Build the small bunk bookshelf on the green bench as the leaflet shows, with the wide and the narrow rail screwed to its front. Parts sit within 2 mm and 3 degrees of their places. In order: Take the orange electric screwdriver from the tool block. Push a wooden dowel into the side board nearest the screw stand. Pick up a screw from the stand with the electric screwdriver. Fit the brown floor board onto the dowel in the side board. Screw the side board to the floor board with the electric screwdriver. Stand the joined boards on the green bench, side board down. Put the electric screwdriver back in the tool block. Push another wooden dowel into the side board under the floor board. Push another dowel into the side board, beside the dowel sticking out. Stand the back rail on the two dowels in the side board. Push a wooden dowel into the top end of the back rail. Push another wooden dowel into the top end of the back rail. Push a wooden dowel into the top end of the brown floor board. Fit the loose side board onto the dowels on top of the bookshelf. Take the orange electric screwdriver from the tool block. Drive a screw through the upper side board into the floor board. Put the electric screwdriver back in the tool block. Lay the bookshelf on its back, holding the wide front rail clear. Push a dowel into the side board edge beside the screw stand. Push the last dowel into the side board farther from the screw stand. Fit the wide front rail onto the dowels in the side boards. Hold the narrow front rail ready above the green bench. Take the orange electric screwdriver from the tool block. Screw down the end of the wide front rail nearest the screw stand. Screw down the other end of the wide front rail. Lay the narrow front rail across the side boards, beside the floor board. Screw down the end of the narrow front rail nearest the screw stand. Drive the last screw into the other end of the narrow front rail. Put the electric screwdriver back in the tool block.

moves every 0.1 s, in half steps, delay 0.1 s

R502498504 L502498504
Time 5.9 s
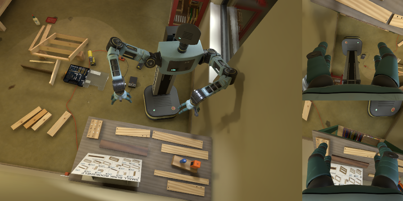C566 R468794376500600500599500514112t519434631i519566631m481566631r481434631e456740452 L587787359500600500401500486111t519566631i519434631m481434631r481566631e648744404

L490492508
L473482518
L450468527
L433456536
L421448540
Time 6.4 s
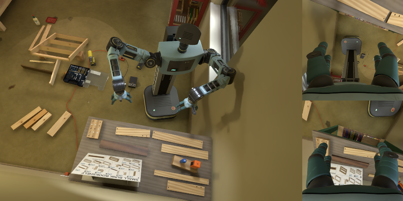C566 R468794376500600500599500514112t519434631i519566631m481566631r481434631e456740452 L578781363500600500401500486111t519566631i519434631m481434631r481566631e642742405

L417446545
L414446543
L417448545
L421452540
L433458536
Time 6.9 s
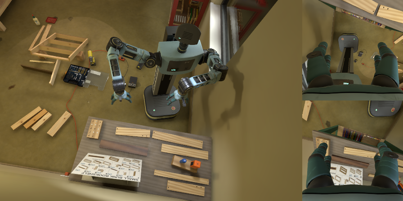C566 R468794376500600500599500514112t519434631i519566631m481566631r481434631e456740452 L562771371500600500401500486111t519566631i519434631m481434631r481566631e626737407

L453470528
hold
L494494507
hold
L503498503
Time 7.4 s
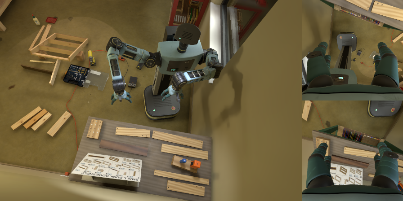C566 R468794376500600500599500514112t519434631i519566631m481566631r481434631e456740452 L555767374500600500401500486111t519566631i519434631m481434631r481566631e619735410

hold
R501498502
R501492502e499494498 L502492504e496492502
R503480501e499482498 L503480503e496480502
R503466503e499468498 L503466503e496466502
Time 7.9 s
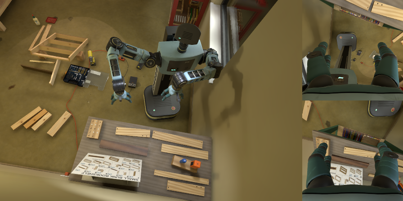C566 R468793376500600500599500514112t519434631i519566631m481566631r481434631e456739452 L555766374500600500401500486111t519566631i519434631m481434631r481566631e619734410

R503452503e499456498 L503452503e496456502
R502438504e499450498 L503440503e493448503
R502434504e501446497 L502436504e491446504
R502438504e499448498 L502440504e493448503
R502444504e499448498 L502444504e494448500
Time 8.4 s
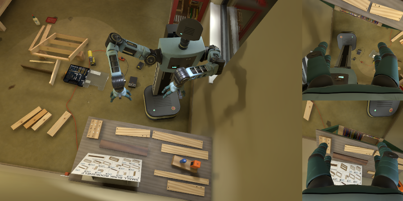C566 R468781376500600500599500514112t519434631i519566631m481566631r481434631e456729452 L555754374500600500401500486111t519566631i519434631m481434631r481566631e619723410

R503446501e499448498 L503446503e496448500
R503446501e499448498 L503446503e496448500
R503446501e499448498 L503446503e496448500
R502446504e499448498 L503446503e496448500
R502446504e499448498 L502448504e496448500
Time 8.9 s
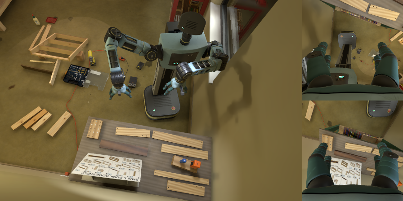C566 R468769376500600500599500514112t519434631i519566631m481566631r481434631e456717452 L555742374500600500401500486111t519566631i519434631m481434631r481566631e619712410

R502446504e499448498 L502450504e497448499
R503446503e499448498 L502448504e497448499
R503444503e499446498 L503444503e496448500
R503446503e499448498 L503444503e496448500
R502446504e499448498 L503446503e496448502
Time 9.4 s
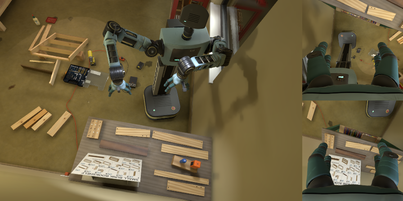C566 R468757376500600500599500514112t519434631i519566631m481566631r481434631e456706452 L555729374500600500401500486111t519566631i519434631m481434631r481566631e619700410

R502452504e499450498 L502454504e499450498
R502462504e499454498 L502464504e501456497
R502476504e499470498 L503478503e501472497
hold
R503494501
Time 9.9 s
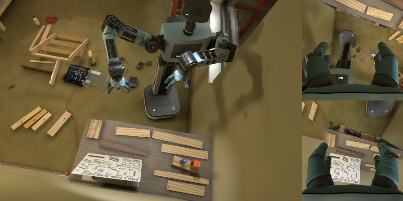C566 R468751376500600500599500514112t519434631i519566631m481566631r481434631e456697452 L555724374500600500401500486111t519566631i519434631m481434631r481566631e619692410

R503496501
hold
hold
B500500501
B502498507
B506496517
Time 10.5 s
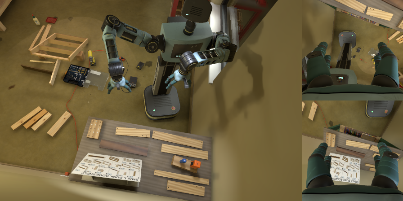C566 R469750374500600500599500515112t519434631i519566631m481566631r481434631e456697451 L556724374500600500401500485111t519566631i519434631m481434631r481566631e620692410

L503498501 B510493529
B513491540
B516489551
B519487559
B522485567
